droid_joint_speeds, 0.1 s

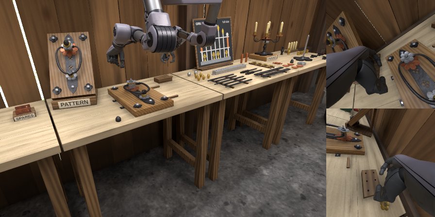R joints 10 0 90 37 -88 -49, 454 -156 951, -20 12 -97, 56 83 -1, 17, tips 16 25 109, 23 69 110, 5 44 74, -11 40 66, -27 38 59. L joints -44 8 140 -3 -59 14, 245 299 1033, 0 0 -100, -99 -10 0, 18, tips 16 -23 109, 23 -69 110, 5 -43 74, -11 -40 66, -27 -38 59. Torso joints 663. Base. Camera -867 690 1323, 77 -46 -43, -53 -85 -3

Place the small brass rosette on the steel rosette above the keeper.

[0.08, 0.20, -0.44, 0.03, 0.73, 0.44, 0.83, 0.000, 0.000, 0.000, 0.000, 0.000, 0.000, 0.000, 0.000, 0.000, 0.000, 0.000, 0.000, 0.000, 0.000, 0.000, -0.02, 0.03, 0.00, 0.00, 0.01, 0.02, 0.81, 0.000, 0.000, 0.000, 0.000, 0.000, 0.000, 0.000, 0.000, 0.000, 0.000, 0.000, 0.000, 0.000, 0.000, 0.000, 0.000, 0.000, 0.000, 0.00]
